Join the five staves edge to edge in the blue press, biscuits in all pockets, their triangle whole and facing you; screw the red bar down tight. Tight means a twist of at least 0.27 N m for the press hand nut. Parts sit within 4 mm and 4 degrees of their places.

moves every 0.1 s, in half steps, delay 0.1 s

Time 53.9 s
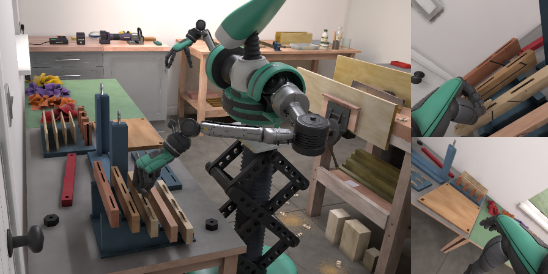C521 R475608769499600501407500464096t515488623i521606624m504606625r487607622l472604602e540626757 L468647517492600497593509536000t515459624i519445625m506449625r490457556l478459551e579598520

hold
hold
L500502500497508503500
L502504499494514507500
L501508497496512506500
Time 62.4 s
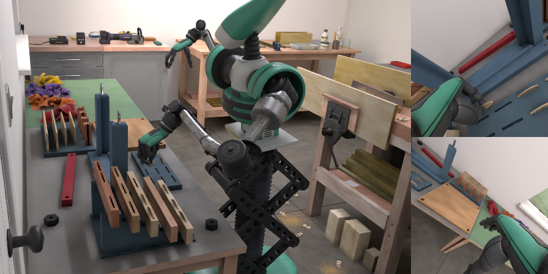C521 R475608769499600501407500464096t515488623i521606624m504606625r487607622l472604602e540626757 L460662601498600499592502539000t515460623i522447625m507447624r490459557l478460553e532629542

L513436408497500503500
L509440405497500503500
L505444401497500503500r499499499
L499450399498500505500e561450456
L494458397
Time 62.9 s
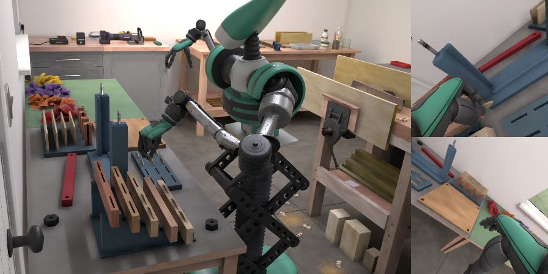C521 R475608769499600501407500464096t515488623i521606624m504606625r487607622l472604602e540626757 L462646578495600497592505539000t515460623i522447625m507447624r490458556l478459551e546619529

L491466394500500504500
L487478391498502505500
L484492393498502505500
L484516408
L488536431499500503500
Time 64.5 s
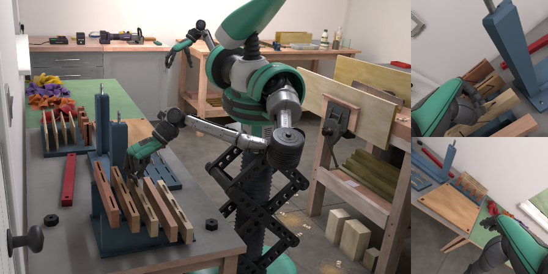C521 R475608769499600501407500464096t515488623i521606624m504606625r487607622l472604602e540626757 L457649542492600497593509536000t515460623i522447625m507447624r489457556l478459551e564610522

L500510500
L500510500
L500510500t504467482i497519491
hold
hold
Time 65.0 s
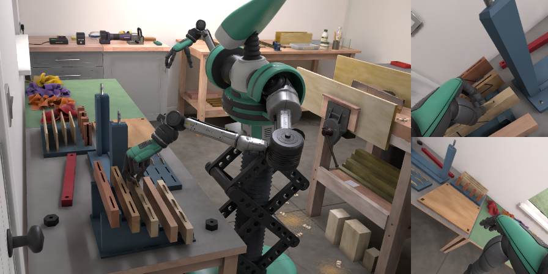C521 R475608769499600501407500464096t515488623i521606624m504606625r487607622l472604602e540626757 L457651542492600497593509536000t515460623i522447625m507447625r489457556l478459551e564611522

hold
Lt502482493i498510496m499509495
L501500502t499500500i499500500m500501500
L501498502t500501500i500499500m500499500
L501496502t500501500i500499500m500499500
L500488500t500501499i500498499m500498499
L500480500t500498500i501503499m499502500r501502510l501502509
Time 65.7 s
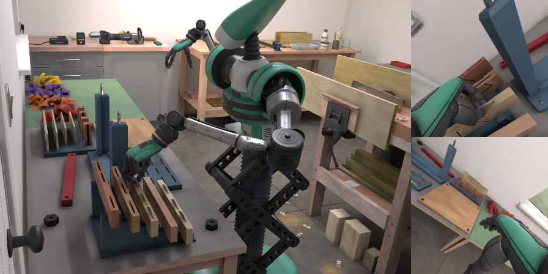C521 R475608769499600501407500464096t515488623i521606624m504606625r487607622l472604602e540626757 L457650542492600497593509536002t515463624i523445626m507445625r489457556l478459551e564611522

L500482500t501490497i500507498m499505498r501502508l501502507
Lt502483495i499510497m499509497r500501503l501501503
L500504500t502483493i498509496m499508496r500500497l501500498
L500510500i498508497
L502516499r500500497l500499498
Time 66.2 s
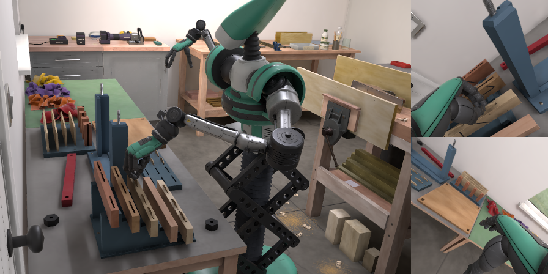C521 R475608769499600501407500464096t515488623i521606624m504606625r487607622l472604602e540626757 L457648542491600496593509536000t515456623i523449625m506450624r490459562l479461556e563610522

L502516499l500500498
L502514499t502490496i498506497m500504498r500499497l500499498
L502516499t501496499i499504498m500502499l500499498
Lt501500500i500502499m501500500r500499500l500499500
Lr499500502l500500501
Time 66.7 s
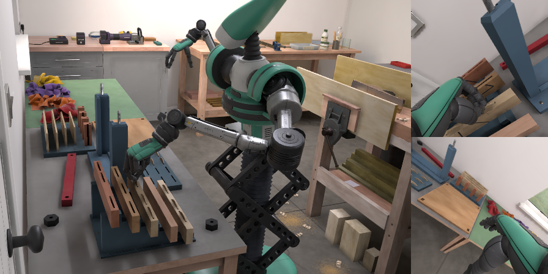C521 R476608769499600501407500464096t515488623i521606624m504606625r487607622l472604602e540626757 L457649542491599496593510536000t515455622i523448625m506449624r490459558l479459552e564611522

Ll500501502
Lr500500502l500501502
Lr500500502
L502510499t500501501i499502500m499501500l501500501
L500502500500500500500t500505502i500498500m500497500r500500502l501500502
L499490503t500510502i500494500m500493501r500502503l500500502
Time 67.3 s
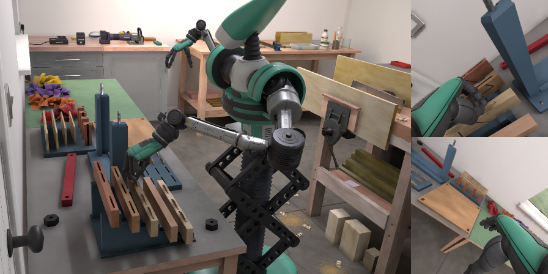C521 R476608769499600501407500464096t515488623i521606624m504606625r487607622l472604602e540626757 L457649542491600496593510536000t515455622i524448625m506448624r490459561l478460555e564611522

L501478506t500511502i501492500m500492501r500502503e498488496
L505468526t500509502i500494501r500501503l500500502
L511468557t500504501i500497500m500498500
L517478589501498497500t500501500r500499501
L519492608r500499501l500500501
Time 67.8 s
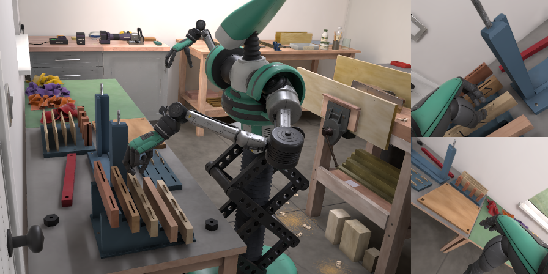C521 R475608769499600501407500464096t515488623i521606624m504606625r487607622l472604602e540626757 L458644547491599496593510536012t515467625i524440626m506439625r490461565l478460558e562609522

L519506617503498497500
L518514620502498495500
L517520618l501501501
L517526618500500496500e431538541
L516532616502500495500e431538547
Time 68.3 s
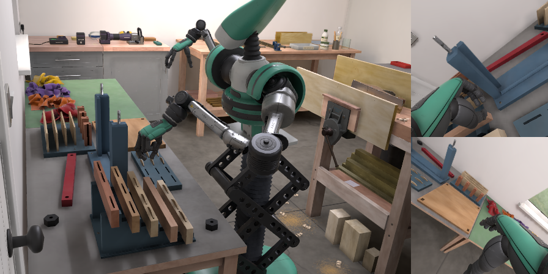C521 R475608769499600501407500464096t515488623i521606624m504606625r487607622l472604602e540626757 L463646578493600497592507538012t515467624i524440625m506440625r490460566l479461560e545620530

L514534615e430540554
L511540614503500497500e432544562
L508544613503500497500e437542569
L507548611502500495500e442540575
L509550610e448536579
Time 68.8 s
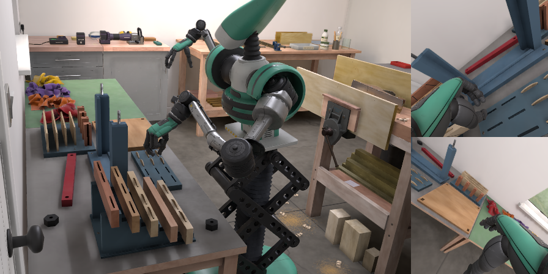C521 R475608769499600501407500464096t515488623i521606624m504606625r487607622l472604602e540626757 L466655607497600499592504539012t515467624i524440625m506440625r490460566l479461560e529630546

L508552609500500496500
L505554606503500497500
L503550593503500497500
L504544571
L502538543502502499500
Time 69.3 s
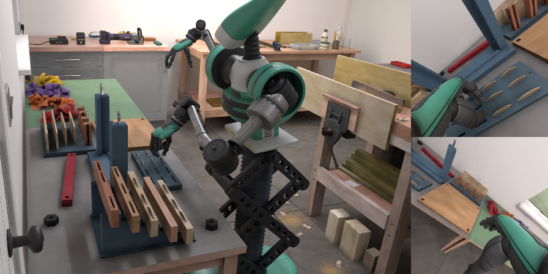C521 R475608769499600501407500464096t515488623i521606624m504606625r487607622l472604602e540626757 L468667631500600500592500539012t515467624i524440625m506440625r490460566l479461560e522637562

L500538520
L500528504
L499514498500500500500
hold
hold
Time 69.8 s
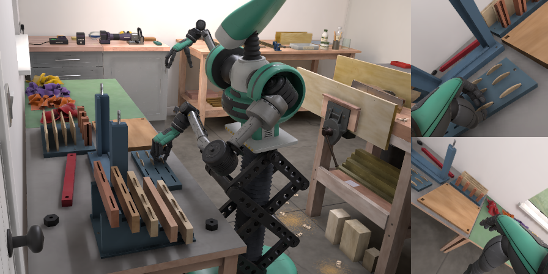C521 R475608769499600501407500464096t515488623i521606624m504606625r487607622l472604602e540626757 L468675636500600500593499538012t515467624i524440625m506440625r490460566l479461560e522640567

hold
L502498499
L504498500t500498500i500502500m500503500
Lt500496500i500504500m500505500e497496497
L502500499t500496500i500505500m500505500
Lt500496500i500505500m500505500
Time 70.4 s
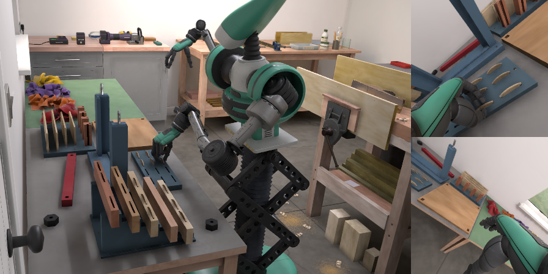C521 R475608769499600501407500464096t515488623i521606624m504606625r487607622l472604602e540626757 L469675636500600500593500538007t515464624i524442625m506443625r490460566l479461560e522639566

Lt500496500i499505500m500505500
Lt500496500i499505500m500505500
Lt501487495i498506497m499506496r500500499l500500499
Lt503473487i497511494m499511492r500500497l500500497
L500498500t505463479i496516491m498517489l501500497
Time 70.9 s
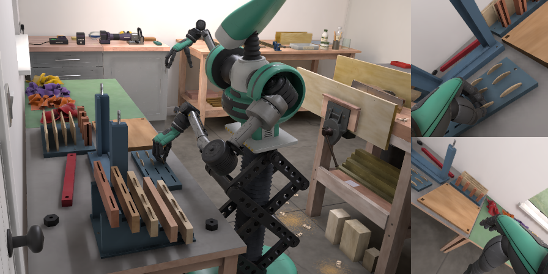C521 R475608769499600501407500464096t515488623i521606624m504606625r487607622l472604602e540626757 L469675636500600500593499538000t515461624i523447625m506447625r490460566l479461559e522639566

L500484500t505466481r500500497
L501470497i496518491r500500497l501499497
L501460482m497518489
L500456462r500500497l500500498
L500450434499500503500r500500497l500500498
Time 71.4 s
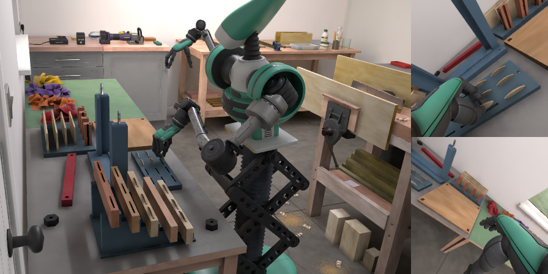C521 R475608769499600501407500464096t515488623i521606624m504606625r487607622l472604602e540626757 L469669634500600500593500538000t515459623i524447625m507447625r490460561l479460555e521638565

L501446411497500503500e523470430
L499446397r500499497l500499498e533464419
L500448394498500501500e540464420
L499452393498500501500e550466422
L498456391497500503500r499499499l500499499e556464426
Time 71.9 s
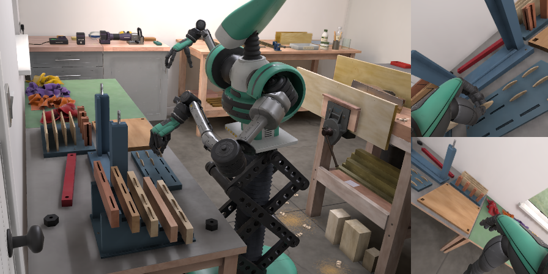C521 R475608769499600501407500464096t515488623i521606624m504606625r487607622l472604602e540626757 L469656611498600499593502538000t515459623i524447625m507447625r490459557l479460552e527631549

L497458389e564460429
L499462388497500503500e569458435
L499464388m497519489r500498499e573454440
L499468388e577452447
L496470387499500503500
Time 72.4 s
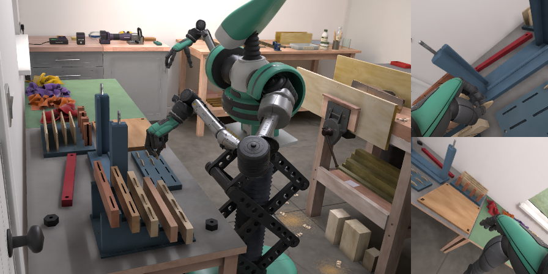C521 R475608769499600501407500464096t515488623i521606624m504606625r487607622l472604602e540626757 L468646583496600497593505538000t515459623i524447625m507447625r490458556l478459551e544621531

L495472385
L495476385499500503500
L495480384
L495484384499500503500
L495486384
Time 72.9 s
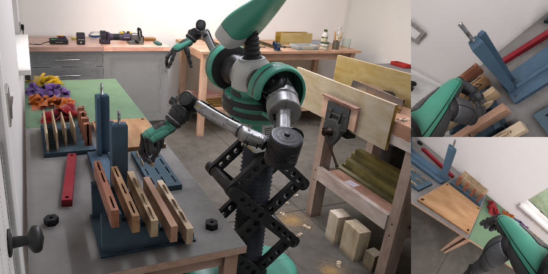C521 R475608769499600501407500464096t515488623i521606624m504606625r487607622l472604602e540626757 L466641555495600497593506537000t515459623i524447625m507447625r490457556l478459551e562610522

L495488384499500503500
L494492382
L494494382499498503500
L494498382499498503500
L492498383
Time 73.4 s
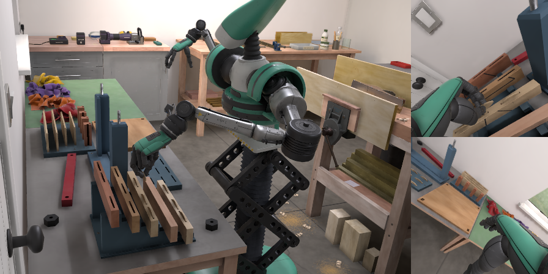C521 R475608769499600501407500464096t515488623i521606624m504606625r487607622l472604602e540626757 L465638525493600496592508538000t515459623i524447625m507447625r490457556l478459551e573602520

L493502384499500503500
L493502391e495496498
L494506401e488498499
L496508429
L497512460501500502500
